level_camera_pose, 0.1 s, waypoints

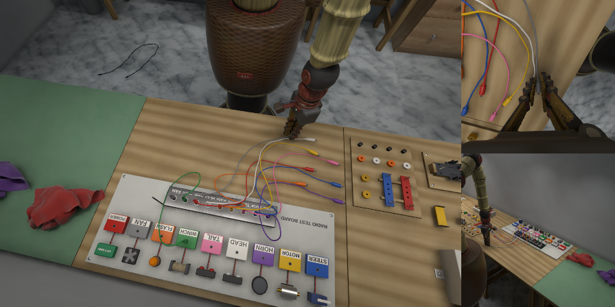R 208 659 384, 0 100 -1, -22 1 98, 11. Base. Camera 680, -1 91 42, 100 1 0
R552665346500600499478501598011 B500500500

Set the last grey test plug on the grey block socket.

R546654343495600501499499600000
